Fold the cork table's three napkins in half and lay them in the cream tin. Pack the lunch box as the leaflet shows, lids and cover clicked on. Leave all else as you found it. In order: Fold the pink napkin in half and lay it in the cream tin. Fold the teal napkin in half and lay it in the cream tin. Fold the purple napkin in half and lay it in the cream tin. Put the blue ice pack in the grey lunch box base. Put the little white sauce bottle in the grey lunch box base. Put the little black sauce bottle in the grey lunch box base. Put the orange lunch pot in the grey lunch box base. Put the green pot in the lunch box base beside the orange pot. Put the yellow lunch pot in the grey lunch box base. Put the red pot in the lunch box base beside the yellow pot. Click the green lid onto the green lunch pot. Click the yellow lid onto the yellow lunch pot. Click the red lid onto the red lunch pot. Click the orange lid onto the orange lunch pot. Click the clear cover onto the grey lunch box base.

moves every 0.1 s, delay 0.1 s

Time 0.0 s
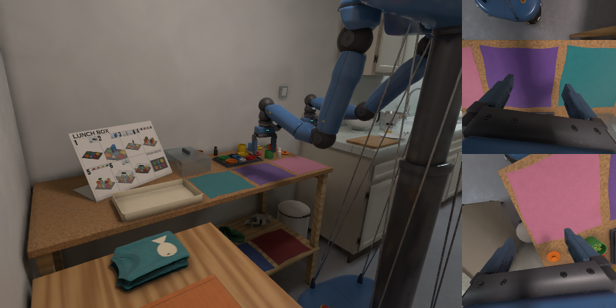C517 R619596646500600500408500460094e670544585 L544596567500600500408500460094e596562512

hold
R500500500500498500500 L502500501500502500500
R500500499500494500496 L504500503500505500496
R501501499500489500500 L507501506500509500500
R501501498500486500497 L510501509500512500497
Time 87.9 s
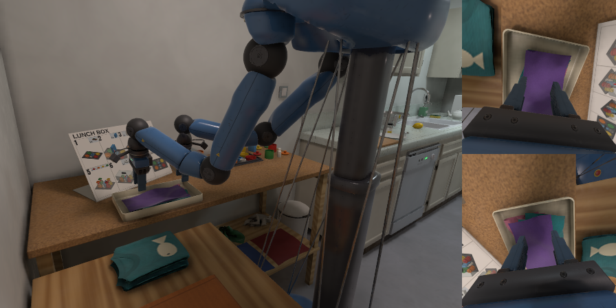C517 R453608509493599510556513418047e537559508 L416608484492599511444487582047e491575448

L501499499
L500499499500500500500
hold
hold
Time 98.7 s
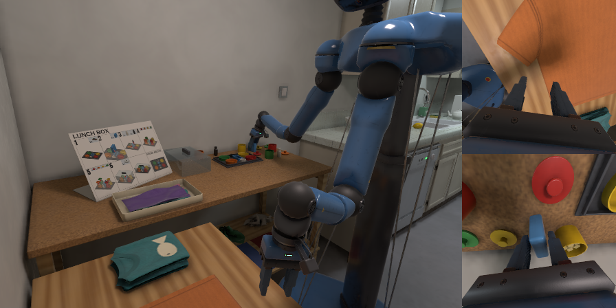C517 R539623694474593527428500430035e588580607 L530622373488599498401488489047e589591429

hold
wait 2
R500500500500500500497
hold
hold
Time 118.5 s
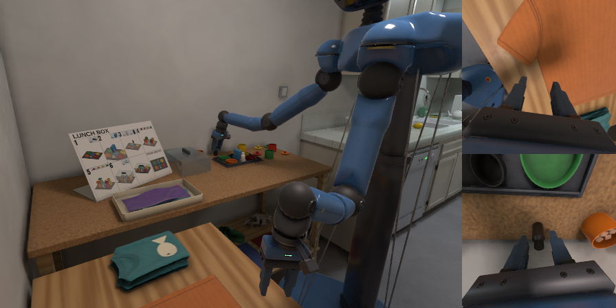C517 R478622664477595521433500426042e554563603 L530622373488599498401488489047e589591429

R499506502
hold
hold
hold
hold
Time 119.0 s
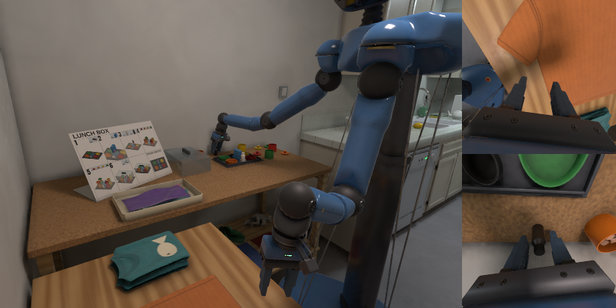C517 R477625665477595521433500426042e554561604 L530622373488599498401488489047e589591429

R500500500500499500496
hold
hold
hold
hold
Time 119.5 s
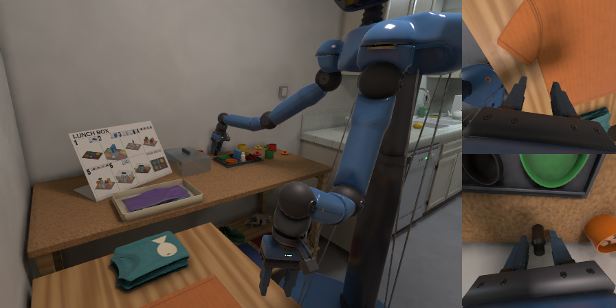C517 R477625665477595521433500425042e554561604 L530622373488599498401488489047e589591429

R500499499500500500496
hold
R500500500500500500496
hold
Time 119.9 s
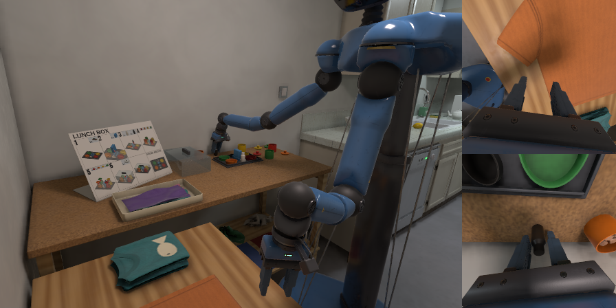C517 R477625665477595521433500425034e554562604 L530622373488599498401488489047e589591429

R500500500500500500496
hold
R500499500500500500496
hold
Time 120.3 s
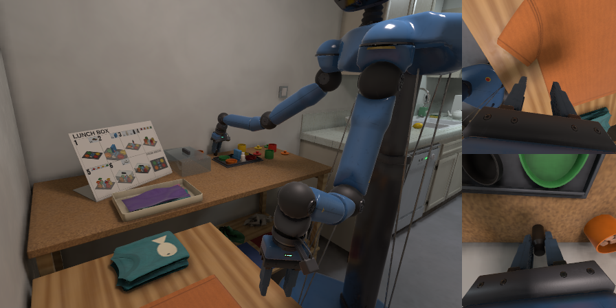C517 R477625665477595521433500426026e554561604 L530622373488599498401488489047e589591429

hold
R501500500500500500506
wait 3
R500491500
R500483500
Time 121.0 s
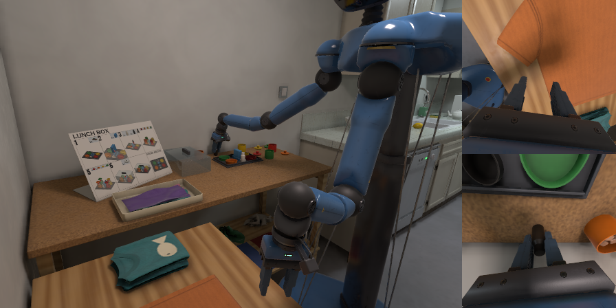C517 R478625665477595521433500426025e554561604 L530622373488599498401488489047e589591429

R502481499500502500500
R505482498500503500500
R515485496500505500500
R525490493500506500500
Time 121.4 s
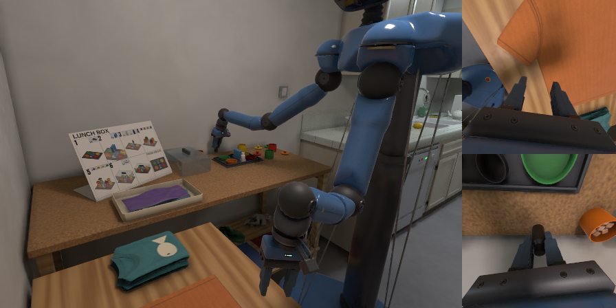C517 R478617665478595521432500427025e555563603 L530622373488599498401488489047e589591429

R531494490500507500500
R532496489500507500500
R530498489499507500500
R528500489499507500500
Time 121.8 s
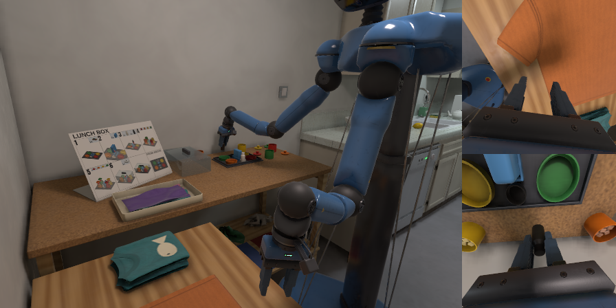C517 R491614661479595524425500434025e564574598 L530622373488599498401488489047e589591429

R526501487500507499500
R524502486500506499500
R517504488500504500500
R511505492500502500500
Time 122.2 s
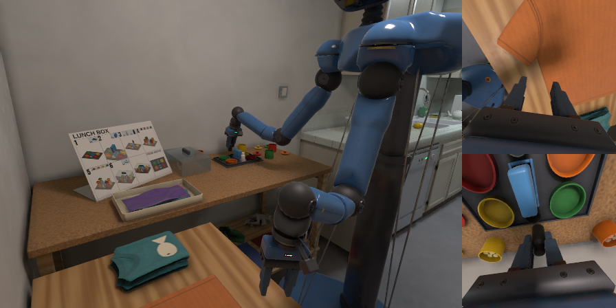C517 R502614655482595525418500442025e572582592 L530622373488599498401488489047e589591429

R505504496
hold
hold
hold
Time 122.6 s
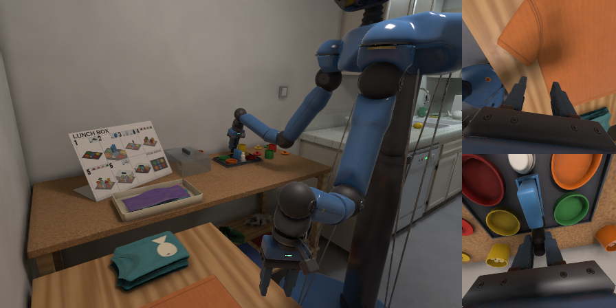C517 R505615653482595526417500444025e574584590 L530622373488599498401488489047e589591429

R500502499
R500504499
R500506500
R500507500
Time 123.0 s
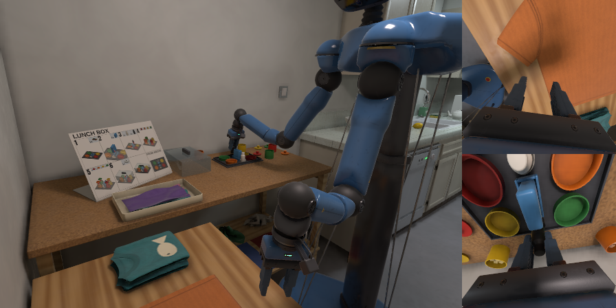C517 R505616653483595525417500444025e574584589 L530622373488599498401488489047e589591429

R500508500
R500508500
R500508500
R500508500
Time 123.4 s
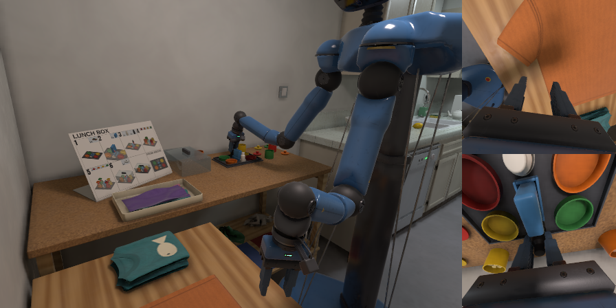C517 R505620653483595525417500444025e575584589 L530622373488599498401488489047e589591429

R500506500
R500504500
hold
hold
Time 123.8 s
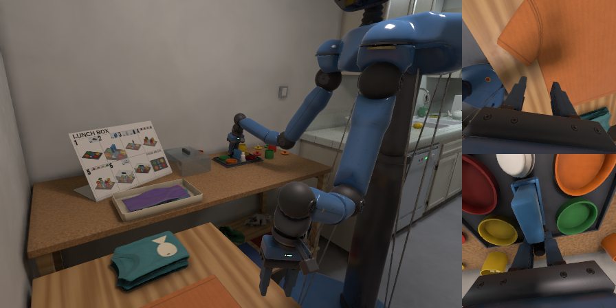C517 R505623653482595525417500444025e575585588 L530622373488599498401488489047e589591429

R501501500500501500517
hold
hold
hold
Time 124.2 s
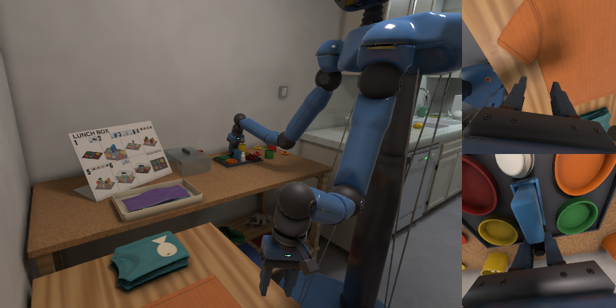C517 R505623653483595526417500444027e576585588 L530622373488599499401488489047e589591429

hold
R500499500
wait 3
R500488500
R500477500500499500500
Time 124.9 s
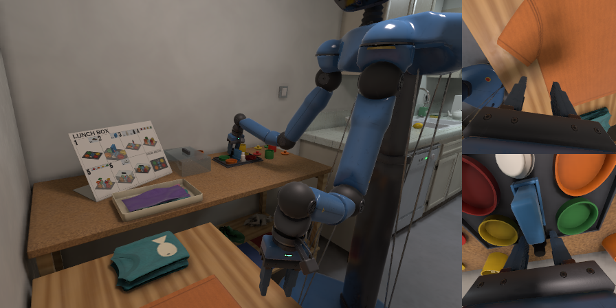C517 R505623653483595526417500444042e576585588 L530622373488599498401488489047e589591429

R499473500500497500500
R497475499501496501506
R491479497502492502500
R485485495503488502511
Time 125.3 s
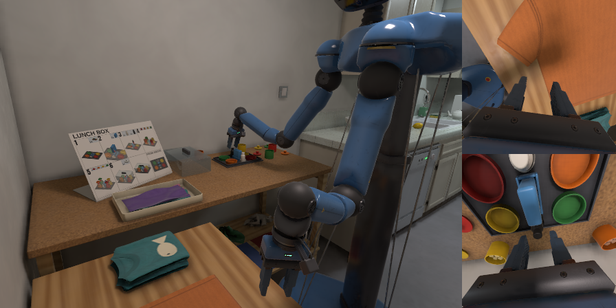C517 R504612653481595526419500441042e574583590 L530622373488599498401488489047e589591429

R481491494503487503500
R479495494503487503514
R480498494503487503500
R481499494502486503503
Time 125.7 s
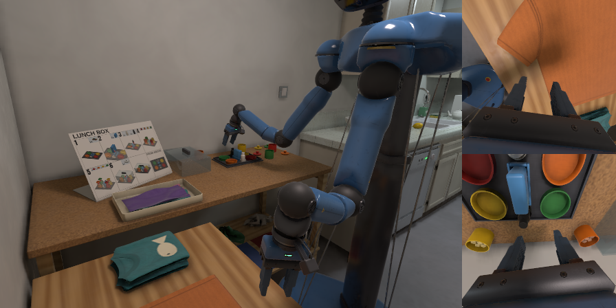C517 R497608650472593526432500427056e572582590 L530622373488599498401488489047e589591429

R481500495502486503500
R480501496502487504504
R479501497501487504500
R478500497501487503503
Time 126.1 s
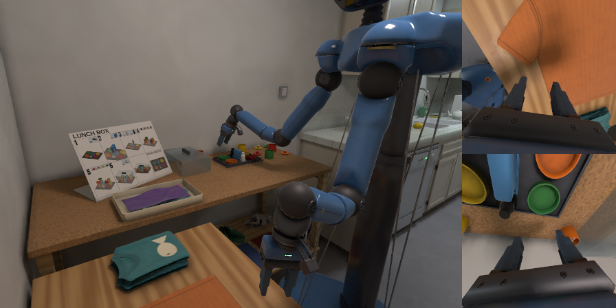C517 R488608648463590522449499414063e570581590 L530622373488599498401488489047e589591429

R477501497502487503500
R476502496502486504500
R474502496502486504500
R472503496501487503500
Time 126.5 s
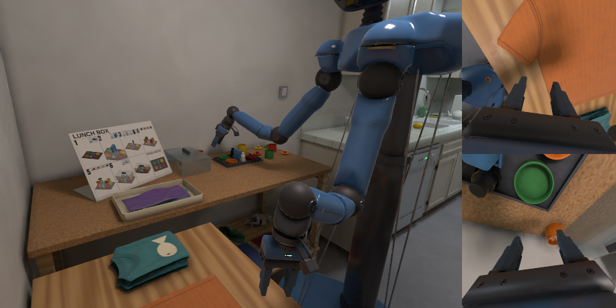C517 R477609646454588515468499405066e566578592 L530622373488599498401488489047e589591429

R467506496501487503500
R465509496501488503503
R471509497500491502500
R479506499500494501500
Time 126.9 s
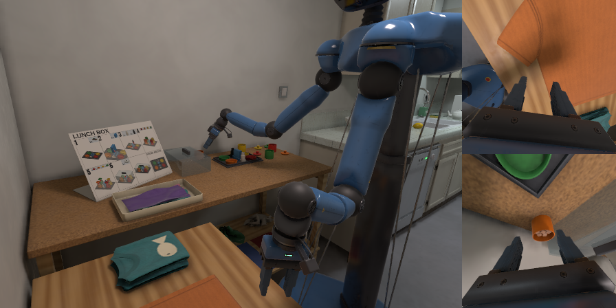C517 R463612644448585507487500401066e559571595 L530622373488599498401488489047e589591429

R489502500500497501500
hold
hold
hold
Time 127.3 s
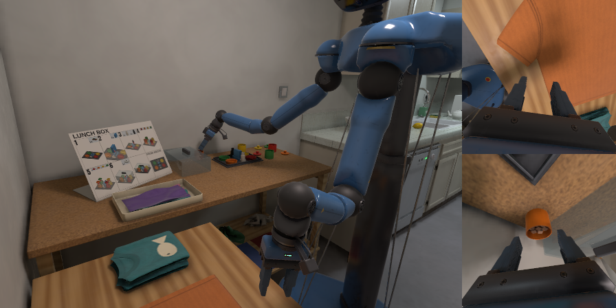C517 R457613644447585503493500400069e554567597 L530622373488599498401488489047e589591429

hold
hold
R498504500
R496508500500499500497
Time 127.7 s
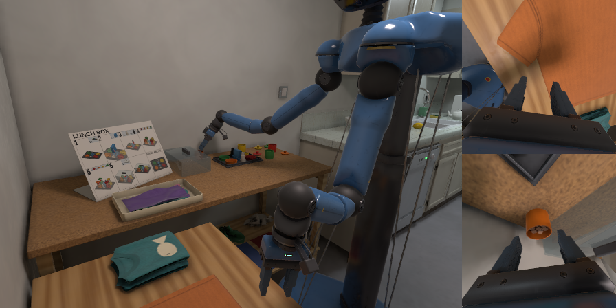C517 R457613644447585503493500400069e555567597 L530622373488599498401488489047e589591429

R494511500
R493513500
R492515500
R492514501501499500500
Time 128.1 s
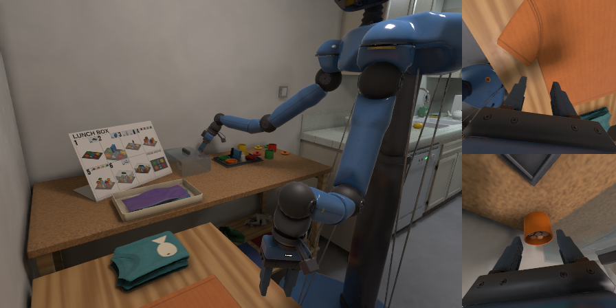C517 R454619644447585503494499400066e552564598 L530622373488599498401488489047e589591429

R494511501
R497507500
R499503500
hold
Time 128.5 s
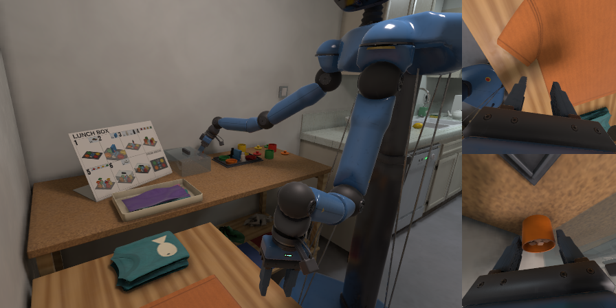C517 R452624644447585503495500400066e549560599 L530622373488599498401488489047e589591429

hold
hold
R500500500500500500497
hold
hold
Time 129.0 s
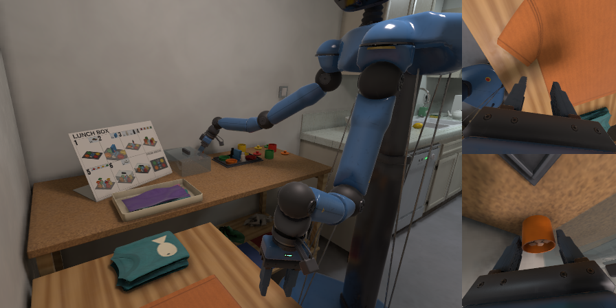C517 R452624644447585503495500400064e549560599 L530622373488599498401488489047e589591429

R500500500500500500497
hold
R500499500500500500497
hold
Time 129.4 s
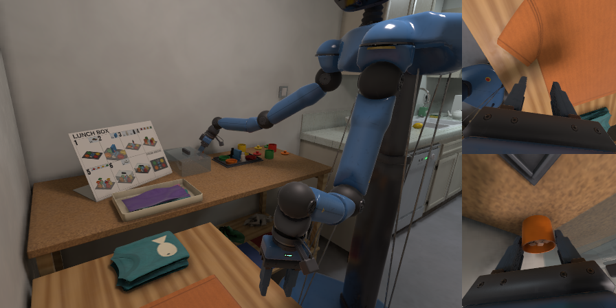C517 R452624644447585503495500400057e549560600 L530622373488599498401488489047e589591429

R500499500500500500497
hold
hold
R501500500
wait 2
R502491500
R504484501500502500500
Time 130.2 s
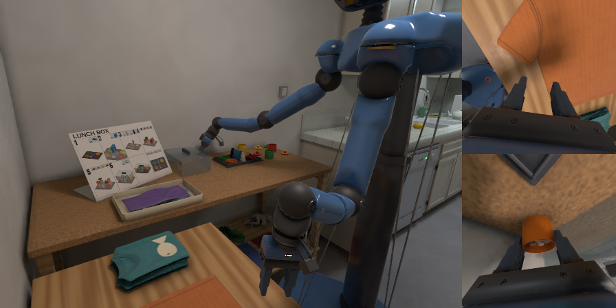C517 R452623644447585503495500400057e549560600 L530622373488599498401488489047e589591429

R509482500500503500500
R516484498500504500500
R523487495500506500500
R529490493500506500500
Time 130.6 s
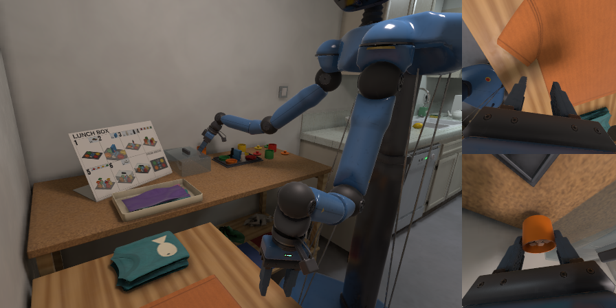C517 R457616644447585506489500401057e554566597 L530622373488599498401488489047e589591429

R531493491500506500500
R531495490500506500500
R529498489499507500500
R528500489499508500500
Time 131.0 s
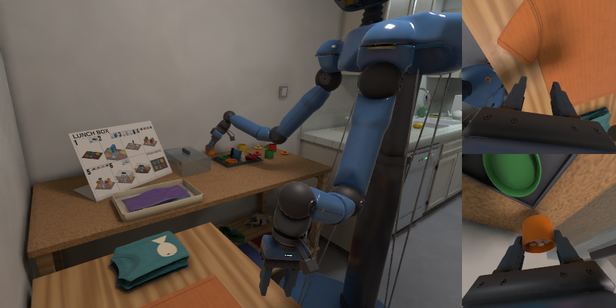C517 R471613640448585511480500402057e565578590 L530622373488599498401488489047e589591429

R527500488500508500500
R527500487500508500500
R527500486500508500500
R527500486500508500500
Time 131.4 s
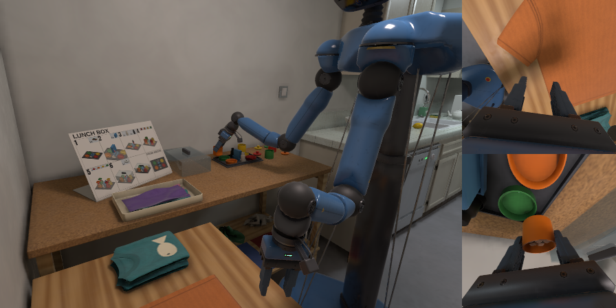C517 R483613634450585517467500406057e575586583 L530622373488599498401488489047e589591429

R526499486500508500500
R526500486500508499500
R525502485500508500500
R524504485500508500500
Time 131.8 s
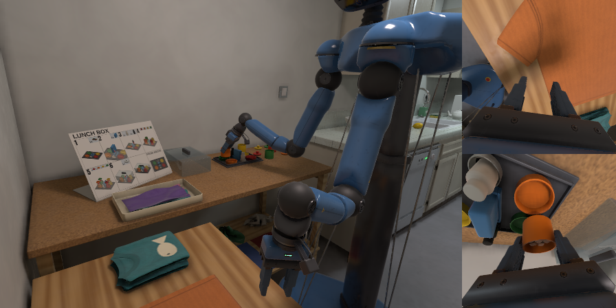C517 R495613628453585524455500410057e585591576 L530622373488599498401488489047e589591429

R519504488500506500500
R513503492500503500500
R506501496
hold
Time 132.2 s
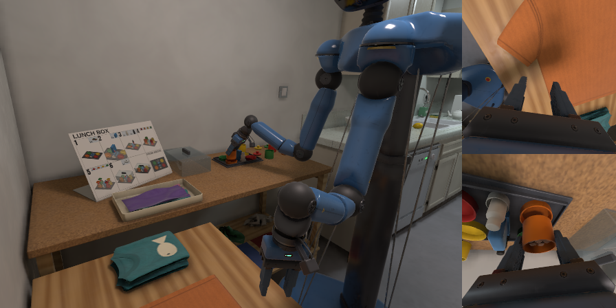C517 R503615623454585527449500414057e593594570 L530622373488599499401488489047e589591429

hold
R500500500
hold
R500500500500501500500
R500500499
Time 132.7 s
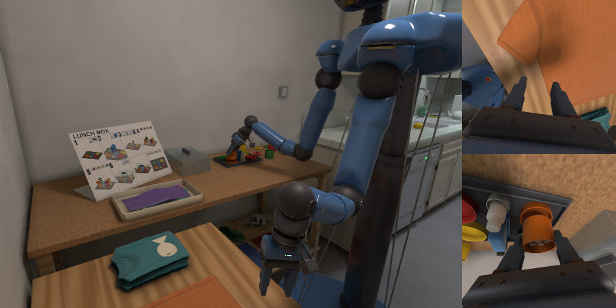C517 R503615623454585527449500414057e593594570 L530622373488599498401488489047e589591429

hold
hold
hold
R500501500
R500503500
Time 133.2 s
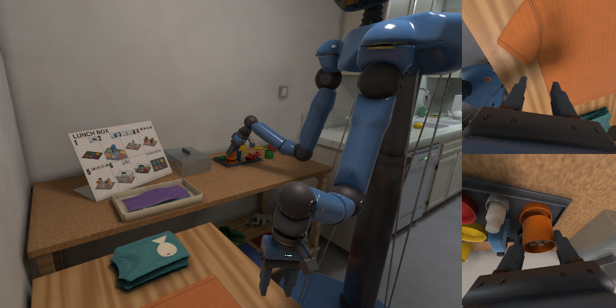C517 R503615623455585528448500414057e593594570 L530622373488599498401488489047e589591429

R501506500
R501507500
R500507500
R500507500
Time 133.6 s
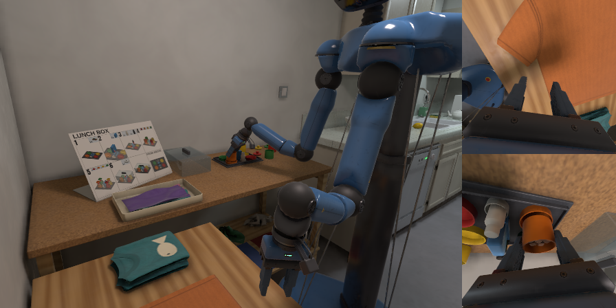C517 R503617623455585528448500414057e594595569 L530622373488599498401488489047e589591429

R501508500
R500508500
R500506500
R501503500
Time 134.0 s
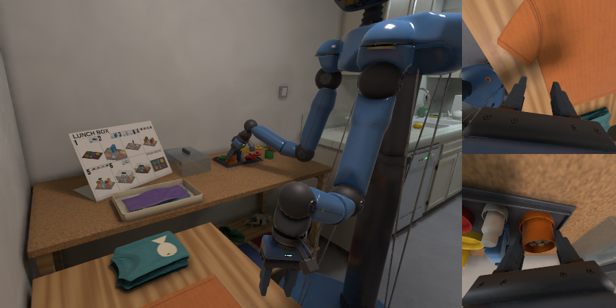C517 R503621623455585528448500414057e595595569 L530622373488599498401488489047e589591429

R500501500
hold
hold
R500501500500500500510
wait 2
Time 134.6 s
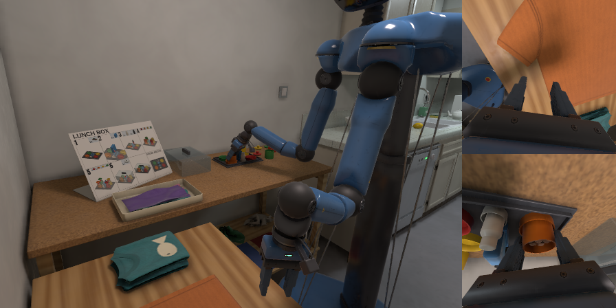C517 R503622623455585528448500414057e595595568 L530622373488599498401488489047e589591429

hold
hold
hold
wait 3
R503490498
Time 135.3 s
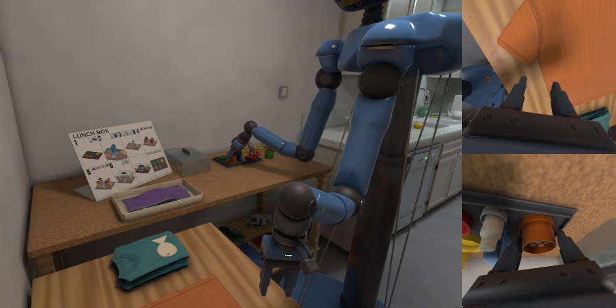C517 R503622623455585528448500414067e595595568 L530622373488599498401488489047e589591429

R507480496
R510471495499501499500
R513467497498503498503
R524472503497506497500
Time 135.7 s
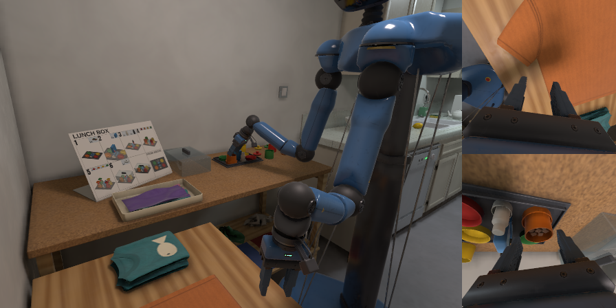C517 R506612622456585527447500415067e595595568 L530622373488599498401488489047e589591429

R535482509497509496500
R539491513497510496500
R540497516497511496500
R540499518497511497500
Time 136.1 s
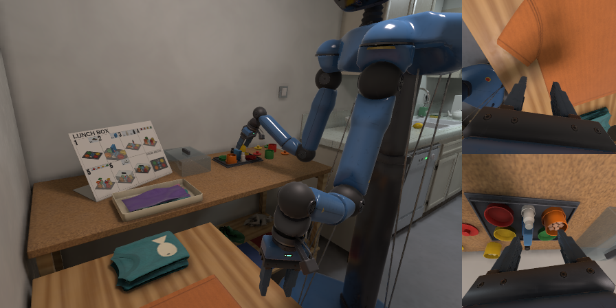C517 R521605626464589529436499423070e597595569 L530622373488599499401488489047e589591429

R539500519498510497503
R539501520498510497500
R538501520498510497500
R538501520498510498500
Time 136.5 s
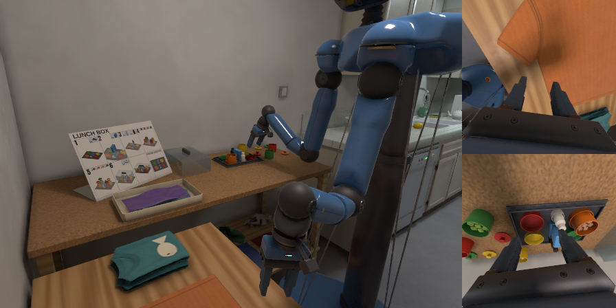C517 R538605635472591530425499434073e601596569 L530622373488599499401488489047e589591429

R538502521498510498500
R537505522498510498500
R535507523498509498503
R531510524498509498500
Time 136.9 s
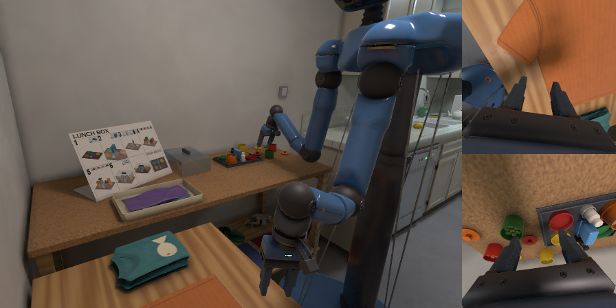C517 R555607644479593531416499446073e603596570 L530622373488599499401488489047e589591429

R526513525498508498500
R519513521499506499500
R511510516500504499500
R505505508
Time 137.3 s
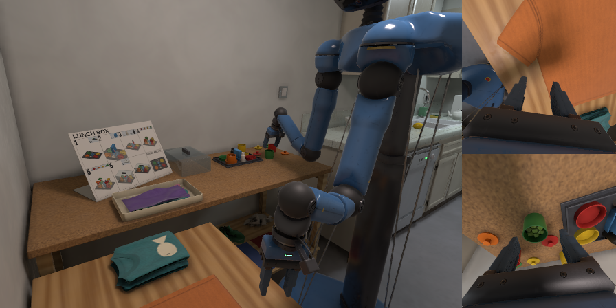C517 R565612654484594530411499455076e604595573 L530622373488599498401488489047e589591429

R502501502500501500500
hold
hold
hold
hold
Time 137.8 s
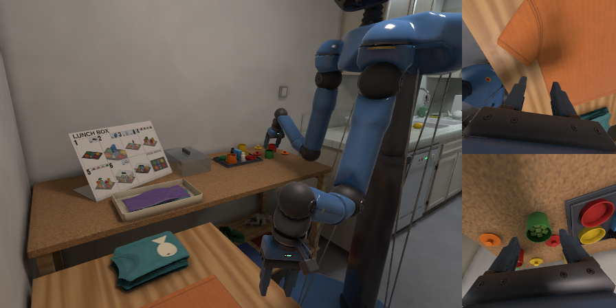C517 R566613655485594530410500456076e604595573 L530622373488599498401488489047e589591429

R499504501500500500497
R498508503
R498512504
R498514505
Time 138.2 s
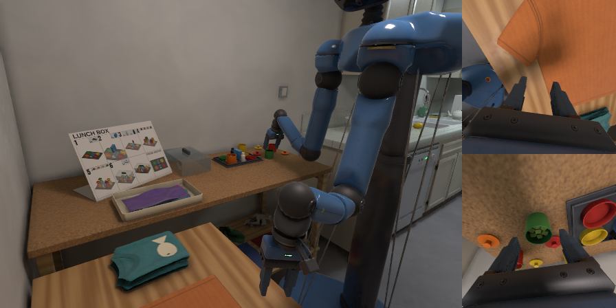C517 R565616656485594530410500456073e604595573 L530622373488599498401488489047e589591429

R498515505500500500497
R498515505
R498512503
R499508502
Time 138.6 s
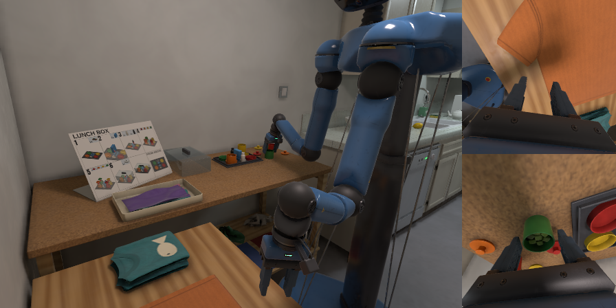C517 R564622658485594530410500456070e604595573 L530622373488599498401488489047e589591429

hold
hold
R500499500500500500497
R500500500
hold
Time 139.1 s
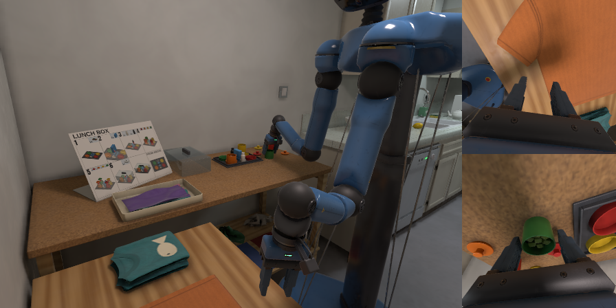C517 R564624659485594530410500456070e604595573 L530622373488599498401488489047e589591429

hold
hold
hold
R500499500500500500497
hold
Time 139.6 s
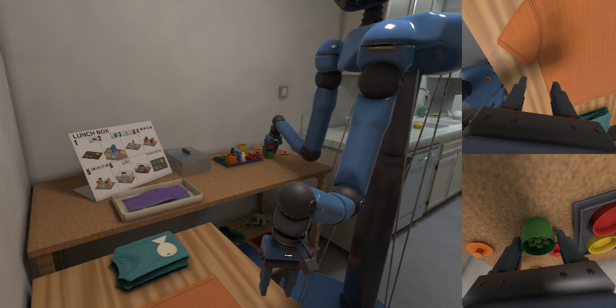C517 R564624659485594530410500456064e604595573 L530622373488599498401488489047e589591429

R500500500500500500497
hold
R500500500500500500497
hold
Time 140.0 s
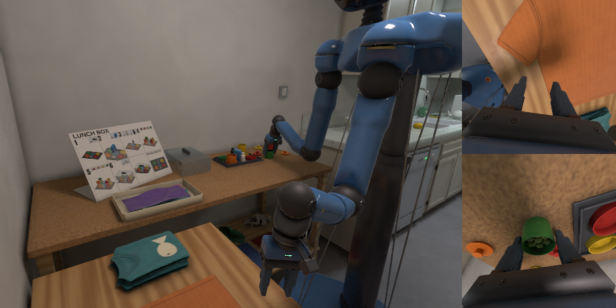C517 R564624659485594530410500456058e604595573 L530622373488599498401488489047e589591429

R500500500500500500497
hold
hold
R500500500500500500497
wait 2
R500491500
R499482500500499500500
R492476498500497500500
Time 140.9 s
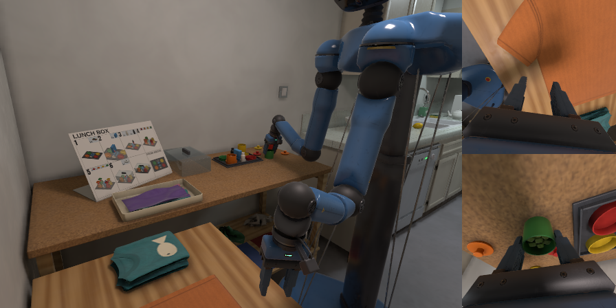C517 R564622659485594530410500456058e604595573 L530622373488599498401488489047e589591429

R485474495500495500500
R477476494500494500500
R472480492500493500500
R470483492500493500500
